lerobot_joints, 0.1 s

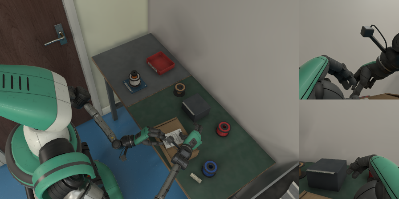R joints 49 48 -59 88 74 -9 28, 630 -121 97, 30 70 -65, 91 -1 40, 68, tips 21 6 125, 24 89 125, 6 89 125, -10 40 66, -22 39 60. L joints 40 20 -85 95 -80 -64 131, 481 -112 102, 81 -50 -30, -42 -14 -90, 18, tips 16 -29 124, 24 -63 125, 6 -62 125, -10 -40 66, -22 -39 59. Torso joints 258. Base. Camera 153 -591 1235, 28 52 -81, 89 -46 1
{"right_j1.pos": 48.8, "right_j2.pos": 48.1, "right_j3.pos": -58.6, "right_j4.pos": 87.7, "right_j5.pos": 74.2, "right_j6.pos": -8.5, "right_j7.pos": 28.2, "right_grip.pos": 71, "right_thumb_x.pos": 20.7, "right_thumb_y.pos": 5.7, "right_thumb_z.pos": 125.1, "right_index_x.pos": 23.7, "right_index_y.pos": 88.9, "right_index_z.pos": 125.1, "right_middle_x.pos": 6.3, "right_middle_y.pos": 88.9, "right_middle_z.pos": 125.1, "right_ring_x.pos": -10.0, "right_ring_y.pos": 40.4, "right_ring_z.pos": 65.9, "right_little_x.pos": -21.6, "right_little_y.pos": 38.8, "right_little_z.pos": 59.9, "left_j1.pos": 39.8, "left_j2.pos": 19.7, "left_j3.pos": -85.2, "left_j4.pos": 94.5, "left_j5.pos": -79.6, "left_j6.pos": -63.6, "left_j7.pos": 130.8, "left_grip.pos": 19, "left_thumb_x.pos": 16.3, "left_thumb_y.pos": -29.5, "left_thumb_z.pos": 124.4, "left_index_x.pos": 24.0, "left_index_y.pos": -62.5, "left_index_z.pos": 125.2, "left_middle_x.pos": 6.5, "left_middle_y.pos": -62.3, "left_middle_z.pos": 125.0, "left_ring_x.pos": -9.7, "left_ring_y.pos": -40.3, "left_ring_z.pos": 65.7, "left_little_x.pos": -21.5, "left_little_y.pos": -39.3, "left_little_z.pos": 59.3, "t1.pos": 258.1, "forward.pos": 0.0, "left.pos": 0.0, "turn_left.pos": 0.0}

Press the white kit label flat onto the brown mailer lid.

{"right_j1.pos": 48.8, "right_j2.pos": 47.7, "right_j3.pos": -59.8, "right_j4.pos": 86.6, "right_j5.pos": 74.9, "right_j6.pos": -7.3, "right_j7.pos": 26.4, "right_grip.pos": 81, "right_thumb_x.pos": 0.7, "right_thumb_y.pos": -4.3, "right_thumb_z.pos": 122.1, "right_index_x.pos": 23.7, "right_index_y.pos": 89.0, "right_index_z.pos": 125.5, "right_middle_x.pos": 6.3, "right_middle_y.pos": 89.0, "right_middle_z.pos": 125.1, "right_ring_x.pos": -10.0, "right_ring_y.pos": 40.5, "right_ring_z.pos": 65.6, "right_little_x.pos": -21.4, "right_little_y.pos": 38.8, "right_little_z.pos": 60.0, "left_j1.pos": 38.1, "left_j2.pos": 21.4, "left_j3.pos": -85.1, "left_j4.pos": 98.7, "left_j5.pos": -78.9, "left_j6.pos": -64.8, "left_j7.pos": 127.0, "left_grip.pos": 17, "left_thumb_x.pos": 15.7, "left_thumb_y.pos": -31.4, "left_thumb_z.pos": 124.5, "left_index_x.pos": 24.0, "left_index_y.pos": -62.7, "left_index_z.pos": 125.0, "left_middle_x.pos": 6.5, "left_middle_y.pos": -62.5, "left_middle_z.pos": 125.1, "left_ring_x.pos": -9.7, "left_ring_y.pos": -40.2, "left_ring_z.pos": 65.6, "left_little_x.pos": -20.9, "left_little_y.pos": -38.7, "left_little_z.pos": 59.5, "t1.pos": 257.6, "forward.pos": 0.0, "left.pos": -0.1, "turn_left.pos": 0.0}
